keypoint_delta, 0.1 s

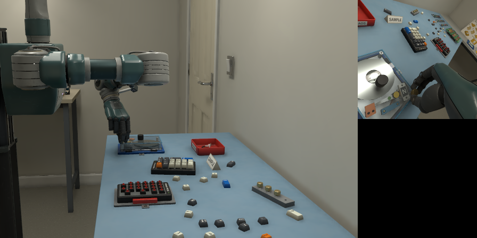R -198 342 1336, 1 100 0, 50 0 -87, 7, tips 14 34 124, 23 57 125, 6 56 125, -10 43 56, -22 42 51. Base. Camera 1246, 0 20 98, 100 -1 0

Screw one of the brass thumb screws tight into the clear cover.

R502501501512500495488501503t503511497i499494498m500496498r500500500l500500500 B500500500
